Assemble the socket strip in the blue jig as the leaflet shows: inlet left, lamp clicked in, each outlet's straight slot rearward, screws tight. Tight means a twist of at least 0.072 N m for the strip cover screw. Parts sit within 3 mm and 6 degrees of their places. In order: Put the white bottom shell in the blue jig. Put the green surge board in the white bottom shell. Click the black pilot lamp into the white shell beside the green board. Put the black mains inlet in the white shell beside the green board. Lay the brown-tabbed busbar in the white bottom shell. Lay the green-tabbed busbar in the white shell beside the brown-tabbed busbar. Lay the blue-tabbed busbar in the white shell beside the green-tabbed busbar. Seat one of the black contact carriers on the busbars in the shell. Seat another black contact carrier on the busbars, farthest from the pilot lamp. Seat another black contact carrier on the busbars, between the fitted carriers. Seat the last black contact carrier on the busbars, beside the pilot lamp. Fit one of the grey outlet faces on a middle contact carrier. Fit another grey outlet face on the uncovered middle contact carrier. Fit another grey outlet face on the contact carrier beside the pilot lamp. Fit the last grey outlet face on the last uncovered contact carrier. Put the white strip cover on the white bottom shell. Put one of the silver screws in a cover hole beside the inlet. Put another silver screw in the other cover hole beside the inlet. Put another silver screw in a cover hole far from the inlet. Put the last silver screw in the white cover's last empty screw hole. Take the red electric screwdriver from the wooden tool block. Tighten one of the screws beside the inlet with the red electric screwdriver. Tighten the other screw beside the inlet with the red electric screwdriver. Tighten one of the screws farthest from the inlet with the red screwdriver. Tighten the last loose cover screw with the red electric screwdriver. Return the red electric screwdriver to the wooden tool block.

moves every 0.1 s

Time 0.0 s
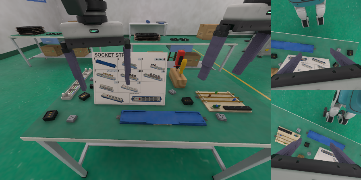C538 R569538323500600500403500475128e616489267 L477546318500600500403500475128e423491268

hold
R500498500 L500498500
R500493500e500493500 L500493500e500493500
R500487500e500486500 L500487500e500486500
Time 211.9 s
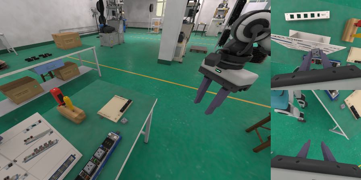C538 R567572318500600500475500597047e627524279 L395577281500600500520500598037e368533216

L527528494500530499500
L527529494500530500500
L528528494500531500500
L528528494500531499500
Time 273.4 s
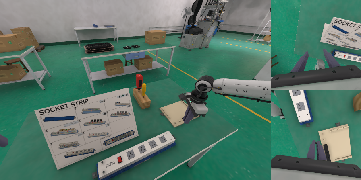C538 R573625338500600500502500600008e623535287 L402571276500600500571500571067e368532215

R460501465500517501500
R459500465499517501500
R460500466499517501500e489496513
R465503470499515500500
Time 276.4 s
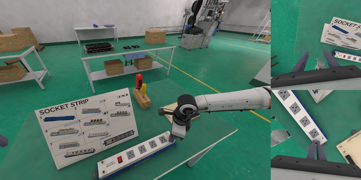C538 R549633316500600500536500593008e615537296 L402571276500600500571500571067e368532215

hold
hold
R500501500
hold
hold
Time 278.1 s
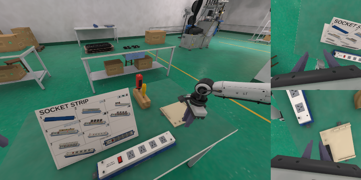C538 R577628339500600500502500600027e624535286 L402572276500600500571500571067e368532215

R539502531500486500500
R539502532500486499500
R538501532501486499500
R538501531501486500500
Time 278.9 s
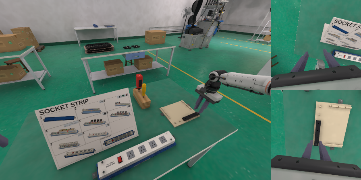C538 R608631366499600500464500593027e617538294 L402572276500600500571500571067e368532215

R516517512501494499500
R508516506
R502512502
R500507501
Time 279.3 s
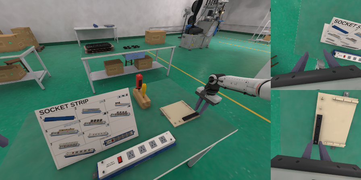C538 R611637368500600500460500592027e613542298 L402571276500600500571500571067e368532215

hold
hold
hold
R500501499
R500503499
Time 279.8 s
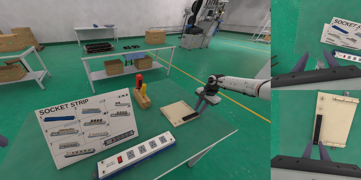C538 R611637368500600500460500592027e613542298 L402571276500600500571500571067e368532215

R500506499
R500507500
hold
R500502500
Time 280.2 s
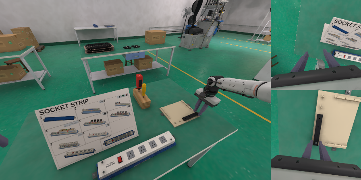C538 R611639368500600501460500592027e613543298 L402571276500600500571500571067e368532215

hold
R500500500499500500473
hold
hold
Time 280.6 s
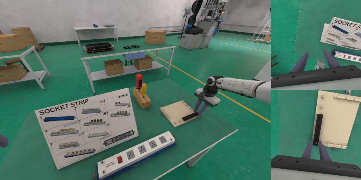C538 R611640368500600500460500592018e612544298 L402571276500600500571500571067e368532215

hold
hold
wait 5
R501500500
hold
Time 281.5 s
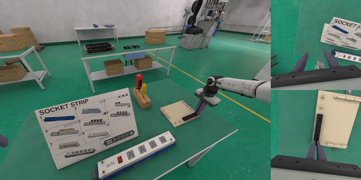C538 R611640368500600500460500592008e612544298 L402571276500600500571500571067e368532215

hold
R500497499
R500493499
R500485500
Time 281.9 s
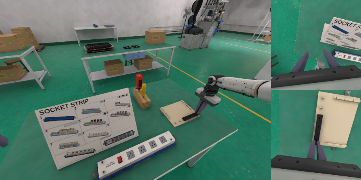C538 R611637368500600500460500592008e613543298 L402571276500600500571500571067e368532215

R499478499
R493474496500502500500
R487474492500505500500
R476482485500508501500
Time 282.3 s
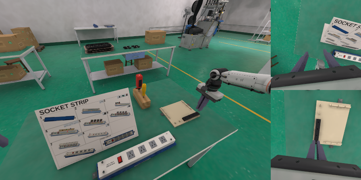C538 R607627365500600501465500594008e617538294 L402571276500600500571500571067e368532215

R466491478500511501500
R460497474499513500500e509492490
R457499473499514500500e505493494
R456500473499515501500
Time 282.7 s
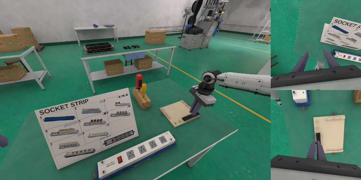C538 R589625354501600501484500599008e621535290 L402572276500600500571500571067e368532215

R457500473500515501500
R457500473500515501500
R456500473499515501500
R456500472499515500500
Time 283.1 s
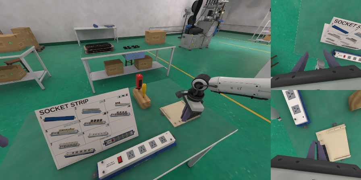C538 R570625342500600500507500600008e621534290 L402571276500600500571500571067e368532215

R457501472499515500500e489496512
R457501473500515501500e488495513
R458500474500514501500
R463503477500512501500
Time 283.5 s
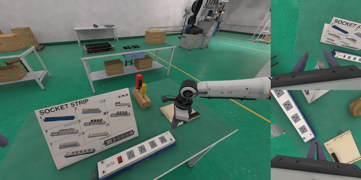C538 R552625330500600501528499596008e615533295 L402571276500600500571500571067e368532215

R471506482500510500500
R482508488499507500500
R492507495
R497504498500501501500
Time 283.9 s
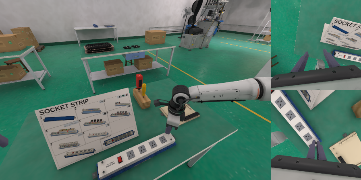C538 R545628325501600500536500593008e611534300 L402571276500600500571500571067e368532215

hold
hold
hold
R501502501
R501504501
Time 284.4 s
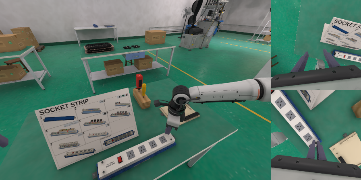C538 R545629325500600500536500593008e611534300 L402571276500600500571500571067e368532215

R500506500
R500506500
R501506500
R501505500
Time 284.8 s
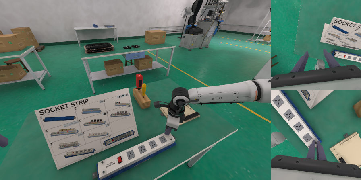C538 R546631325500600500536500593008e610535300 L402571276500600500571500571067e368532215

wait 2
R500502500
R500503500
R500504500
R500505500
R500505500499500500500
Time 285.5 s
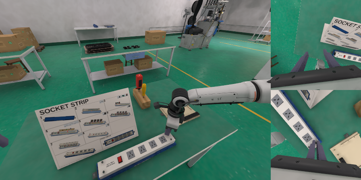C538 R546632325500600500536499593008e610536300 L402572276500600500571500571067e368532215

hold
hold
R500503500
R500501500
hold
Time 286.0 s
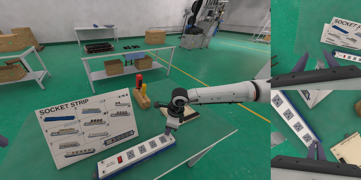C538 R546632325500600500536500593008e610536300 L402572276500600500571500571067e368532215

R500502499
R500503499
R500504499
R500505499
hold
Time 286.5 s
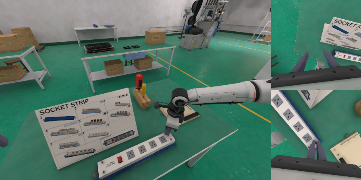C538 R546632326500600500536500593008e610536301 L402571276500600500571500571067e368532215

hold
hold
hold
R501501501
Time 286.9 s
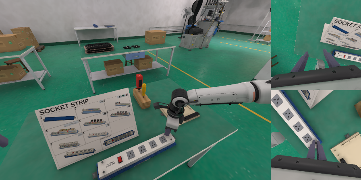C538 R545633325500600500536500593008e610536300 L402571276500600500571500571067e368532215

R500501501500501500500
R500501500
hold
hold
R501501499500499500500
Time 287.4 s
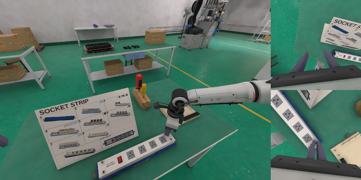C538 R545633325500600500537500593008e610536300 L402571276500600500571500571067e368532215

R501501500
R501501501
hold
R500501500
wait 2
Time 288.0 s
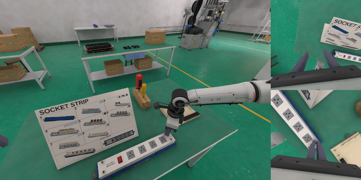C538 R545633325500600500536500593008e610536300 L402571276500600500571500571067e368532215

R500501500500500500511
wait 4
R500500500
hold
hold
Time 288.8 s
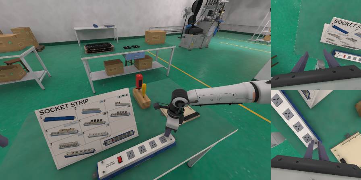C538 R545633325500600500536500593019e610536300 L402571276500600500571500571067e368532215

R500495500
R500490501
R501484505501497500500e500490499
R503480510502492500540
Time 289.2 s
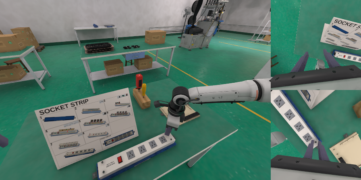C538 R546629326500600500534500594019e611534300 L402571276500600500571500571067e368532215

R506478519503485500540
R508477527504479499540
R510478531505475499540
R510478533506473499537
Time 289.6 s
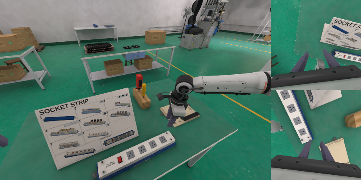C538 R549619336499600506505494600051e613530298 L402571276500600500571500571067e368532215

R511478533507472498500
R510478533507472497500
R510478534506473496500
R510479534506473496500
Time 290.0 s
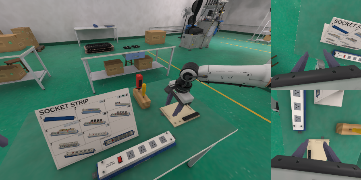C538 R553609351498599515464485592066e613528297 L402571276500600500571500571067e368532215

R510479533507473496500e498492501
R510478533507473495500
R510478532507474494500
R509481529506477494500
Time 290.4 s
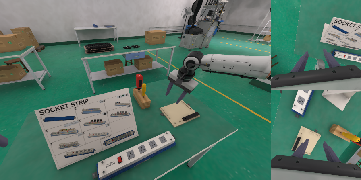C538 R557600366497597524430481568066e613525297 L402571276500600500571500571067e368532215

R507486522505482496500
R504491515503488497500
R502495507502494498500
hold
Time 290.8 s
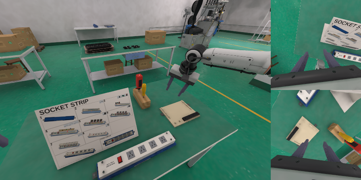C538 R559595373496596528417482552066e612525298 L402571276500600500571500571067e368532215

R500500500
hold
B500500501
B500500510
B500500526
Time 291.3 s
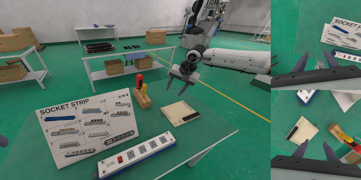C538 R559595373496596528417481552066e612525297 L402571276500600500571500571067e368532215

R499497500 L499498499 B500500543
R498497500 B500500555
B500500562
B500500562
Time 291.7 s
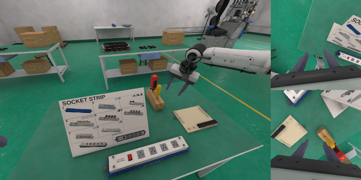C538 R559595373497596528417482552066e612525298 L402571275500600500571500571067e368532215

B500500555
B500500543
B500500527
hold
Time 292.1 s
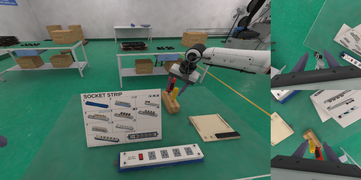C538 R559595373497596528417482552066e612525298 L402571275500600500571500571067e368532215

R502503500 L501502501
hold
hold
hold
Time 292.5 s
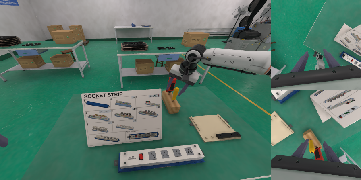C538 R560595373497596528417482552066e612525298 L402571276500600500571500571067e368532215

hold
hold
R502494505501496499500
R504489511502491497500
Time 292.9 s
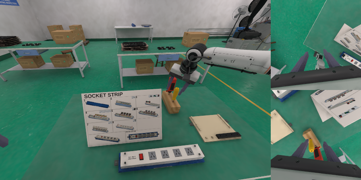C538 R560594374496596529414482548066e612525298 L402571276500600500571500571067e368532215

R507486519504485495500
R510484526505480494500
R512485530506477493500
R512489531507476491500
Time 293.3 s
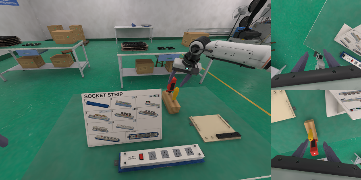C538 R564587386495593535402488519066e610524299 L402571276500600500571500571067e368532215

R512494529507477491500
R511496526506479491500
R508498519504485493500
R504499512503491496500
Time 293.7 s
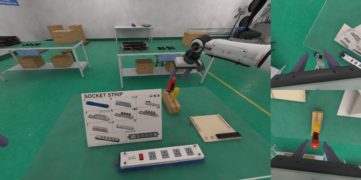C538 R568586395495591541400499491066e607525301 L402571276500600500571500571067e368532215

R502501506
hold
hold
hold
R500506503
